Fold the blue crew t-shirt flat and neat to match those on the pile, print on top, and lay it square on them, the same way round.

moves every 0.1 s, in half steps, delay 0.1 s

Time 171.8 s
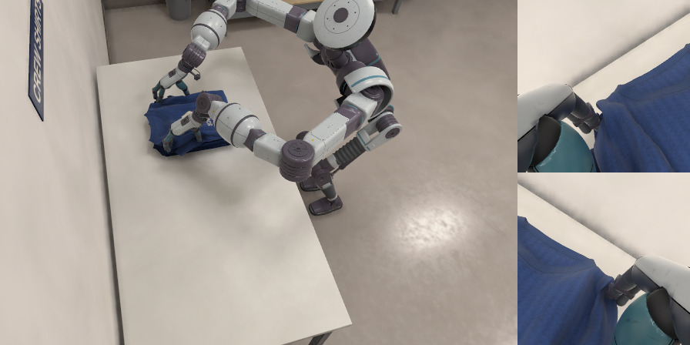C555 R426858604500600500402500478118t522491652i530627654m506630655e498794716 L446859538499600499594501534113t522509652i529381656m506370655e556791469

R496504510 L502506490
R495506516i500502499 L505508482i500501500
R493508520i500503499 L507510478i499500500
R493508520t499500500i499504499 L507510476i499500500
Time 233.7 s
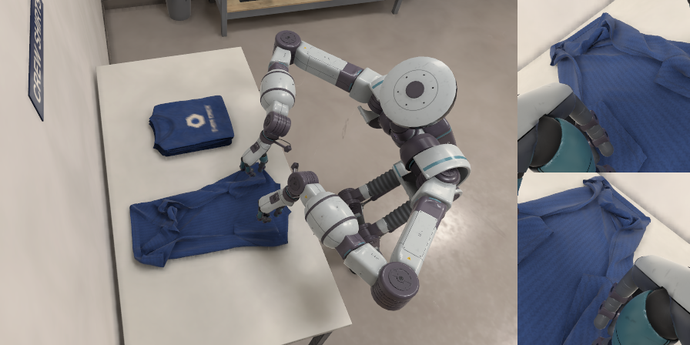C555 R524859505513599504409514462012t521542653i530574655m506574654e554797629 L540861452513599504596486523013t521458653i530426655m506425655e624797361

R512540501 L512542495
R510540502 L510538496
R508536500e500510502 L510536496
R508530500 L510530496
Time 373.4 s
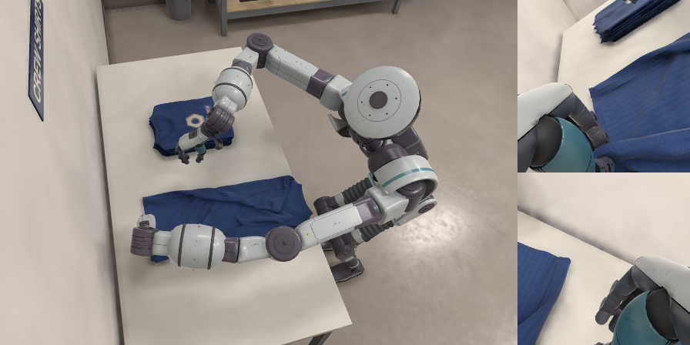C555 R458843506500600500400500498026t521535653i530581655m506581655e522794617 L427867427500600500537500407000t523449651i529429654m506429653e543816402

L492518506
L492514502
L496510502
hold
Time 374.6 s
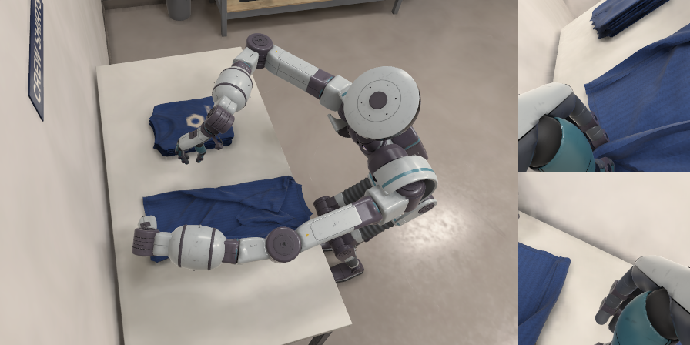C555 R458844506500600500400500498026t521535653i530581655m506581655e522794617 L428871428500600500537500407000t523449651i529429654m506429653e544818401

L498500506t500495498i500506498m500502499
L496500506t499503501i500501500m500499500
L496500506t499512502i500494501m500494501
L496500506t499509502i500496501m500497501
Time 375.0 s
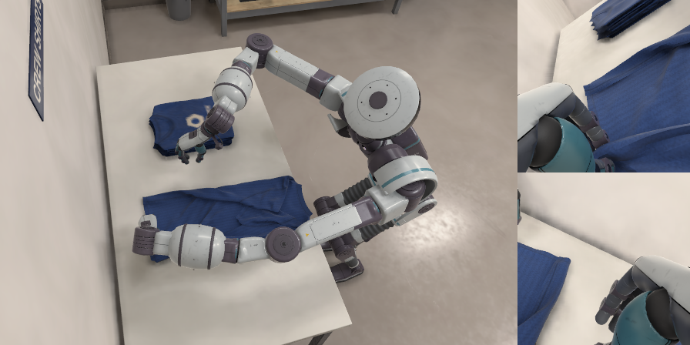C555 R458844506500600500400500498026t521535653i530581655m506581655e522794617 L427871429500600500537500407001t522451652i530429654m506428654e544819402

L498500506t499509501i500494500m500495500
L498500506t500503501i500499500m500499500
L498500506t500504500i500496500m500496500
L496500508t500506500i500494500m500494500
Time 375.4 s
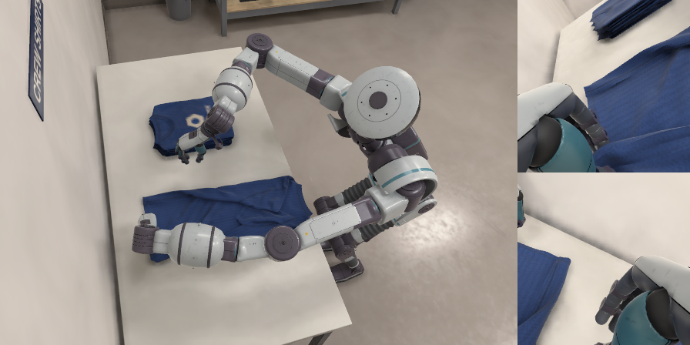C555 R458844506500600500400500498026t521535653i530581655m506581655e522794617 L427871431500600500537500407017t521461653i530424655m506423654e543819403

L495498512t500507500i500493500m500493500
L493498518
L491496522
L491496526
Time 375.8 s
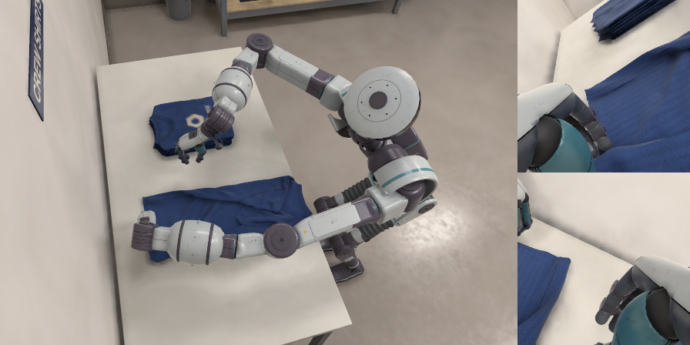C555 R458844506500600500400500498026t521535653i530581655m506581655e522794617 L426871434500600500537500407031t521467653i530416655m506416654e542818405

L491496524
L493494520t500501500i500499500m500499500
L497478512
L502460506500498500500
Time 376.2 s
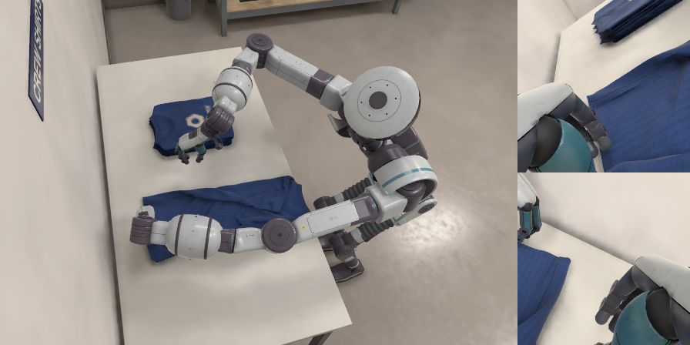C555 R458844506500600500400500498026t521535653i530581655m506581655e522794617 L424870438500600500537500407032t521468653i530416655m506415654e540817409

L506450500500496500500
L510454500500492500500t500501500
L514462493500486500500e522490447
L517470487500482500500i500499500m500499500
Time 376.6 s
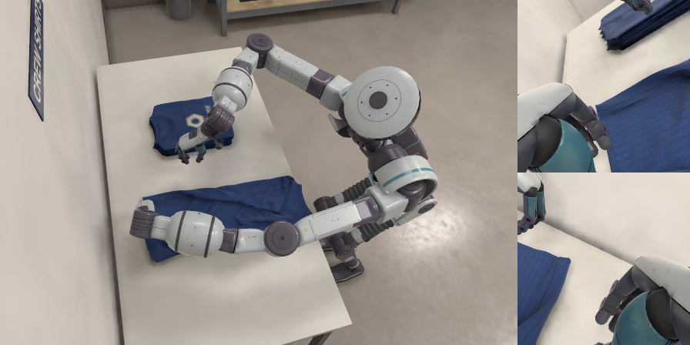C555 R458843506500600500400500498026t521535653i530581655m506581655e522794617 L425860439500600500541500409033t521469653i530415655m506415654e542815405

L525474477500478500500
L533478469502476500500
L540478460502476500500
L544480454502474500500t500501500
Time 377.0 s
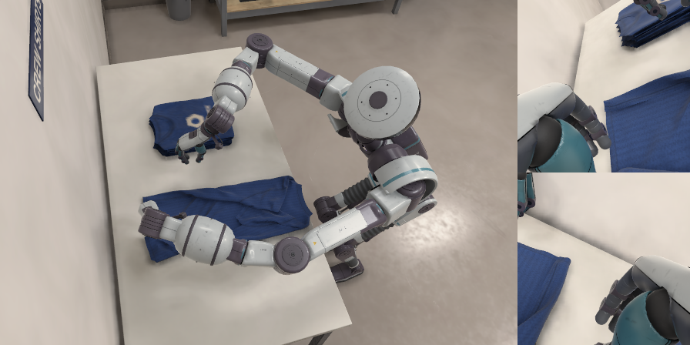C555 R458844506500600500400500498026t521535653i530581655m506581655e522794617 L431855433500600499555499417034t521469653i530414655m506414654e549814390

L546484452502474500500
L546486452502474500500t500501500i500499500m500499500
L544490456502474498500e555494436
L542490460502474498500t501501500e553490442
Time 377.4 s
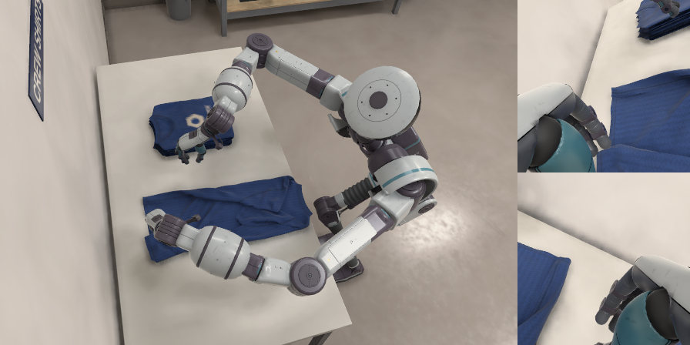C555 R458844506500600500400500498026t521535653i530581655m506581655e522794617 L440851423500600500570500429036t521470653i530414655m506414654e561815374

L542490464500474500500e554492446
L542492464500474500500t500501500e554494450
L542494464500476500500t500501500e548494456
L541494466502476500500i500499500m500499500e546494460
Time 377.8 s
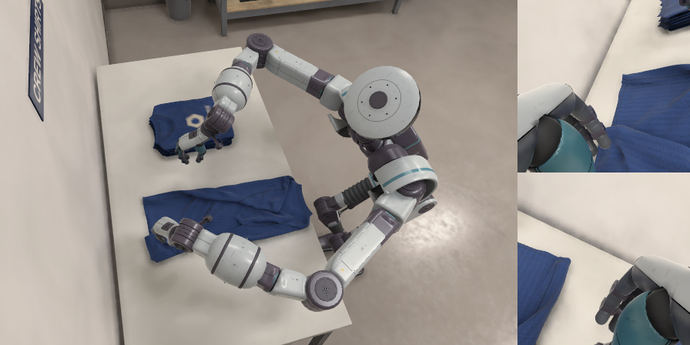C555 R458843506500600500400500498026t521535653i530581655m506581655e522794617 L449850416500600500582500443037t521471653i530413655m506413654e572813362

L539496470502476498500e546496464
L537498470500478498500t500501500e543494468
L535498472500480500500e537494472
L533498475500482500500i500499500m500499500e537494474
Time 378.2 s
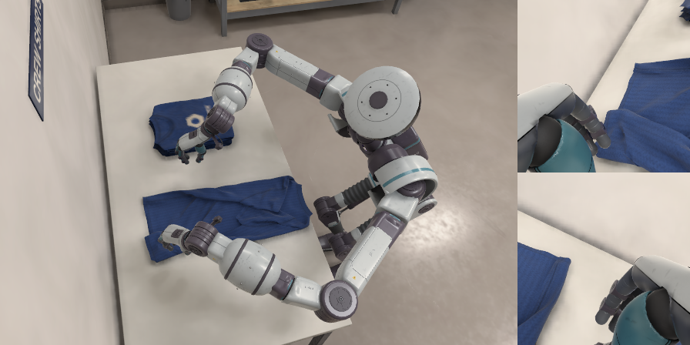C555 R458844506500600500400500498026t521535653i530581655m506581655e522794617 L457849409500600500591500458039t521471653i530413655m506412655e581812354

L529498479500484500500
L523500481500488500500
L514500489500494498500
L504500496500498498500
